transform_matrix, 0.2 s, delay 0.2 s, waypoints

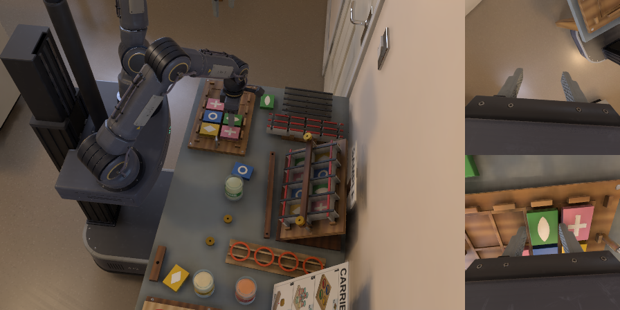R 394 125 42, -1 -6 -100, -5 -100 6, 55. L 321 474 223, 0 0 -100, -64 -77 0, 65. Base. Camera 482 -830 1245, -5 55 -83, 99 11 1
right matrix: 0.999 -0.052 -0.010 0.394 -0.052 -0.997 -0.058 0.125 -0.007 0.058 -0.998 0.042; gripper: 0.055
left matrix: 0.769 -0.639 -0.002 0.321 -0.639 -0.769 -0.004 0.474 0.001 0.005 -1.000 0.223; gripper: 0.065
base: 0.000 0.000 0.000

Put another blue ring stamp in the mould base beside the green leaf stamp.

right matrix: 0.999 -0.053 -0.007 0.399 -0.053 -0.997 -0.060 0.111 -0.004 0.061 -0.998 0.070; gripper: 0.065
left matrix: 0.778 -0.628 -0.003 0.321 -0.628 -0.778 0.003 0.473 -0.004 0.000 -1.000 0.223
base: 0.000 0.001 0.000
